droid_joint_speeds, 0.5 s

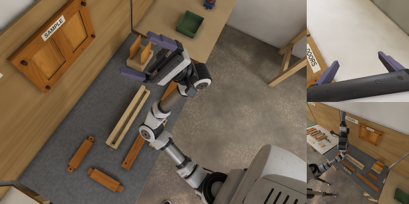R joints 4 93 22 98 53 -81 -89, 687 -41 786, 59 60 54, -29 -47 83, 110. Torso joints 653. Base. Camera 527 160 1143, 16 -35 -92, -79 -61 9

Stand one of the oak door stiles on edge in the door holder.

[0.75, 0.01, -0.87, 0.01, 0.17, -0.18, -0.04, 0.00, 0.000, 0.000, 0.000, 0.000]
